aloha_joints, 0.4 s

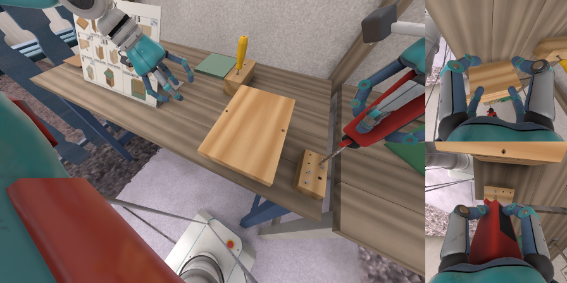R joints 64 30 -65 103 -109 95 -67, 395 -76 1070, -1 1 -100, 84 -54 -1, 34, tips 0 -25 122, 22 0 122, 0 23 122, -25 0 122. L joints 4 70 -30 122 66 -50 -87, 353 311 997, 31 -41 -86, 62 77 -14, 72, tips 0 42 123, 42 0 123, 0 -43 123, -42 0 123. Torso joints 644. Base. Head 35 55. Camera 135 41 1227, 47 33 -82, 57 -82 0
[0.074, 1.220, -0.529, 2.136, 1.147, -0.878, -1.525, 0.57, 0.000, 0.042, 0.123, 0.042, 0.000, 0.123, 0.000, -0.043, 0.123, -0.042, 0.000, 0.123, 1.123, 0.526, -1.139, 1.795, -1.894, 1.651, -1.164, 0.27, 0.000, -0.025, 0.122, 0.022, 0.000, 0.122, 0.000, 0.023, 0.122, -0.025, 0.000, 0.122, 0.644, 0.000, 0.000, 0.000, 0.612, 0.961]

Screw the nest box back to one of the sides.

[0.073, 1.220, -0.529, 2.136, 1.147, -0.878, -1.525, 0.55, 0.000, 0.042, 0.123, 0.043, 0.000, 0.123, 0.000, -0.041, 0.123, -0.043, 0.000, 0.123, 1.078, 0.527, -1.173, 1.791, -1.945, 1.596, -1.175, 0.15, 0.000, 0.014, 0.092, -0.025, 0.001, 0.072, 0.000, -0.024, 0.072, 0.025, 0.001, 0.071, 0.644, 0.000, 0.000, 0.000, 0.612, 0.961]
